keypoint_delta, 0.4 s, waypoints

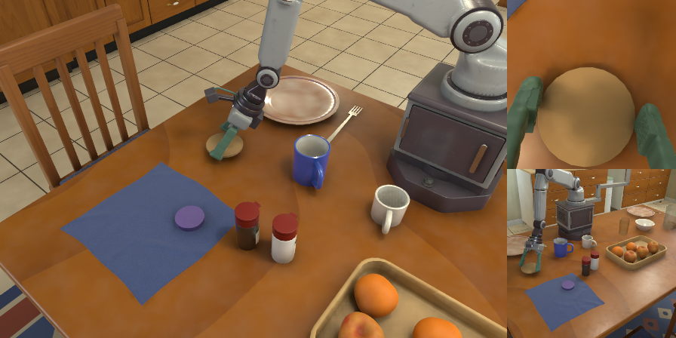R -75 610 753, -49 87 9, 18 0 98, 87. Camera 1395, 0 68 73, 100 0 0

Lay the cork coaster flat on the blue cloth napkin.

R388486417519501480479501475
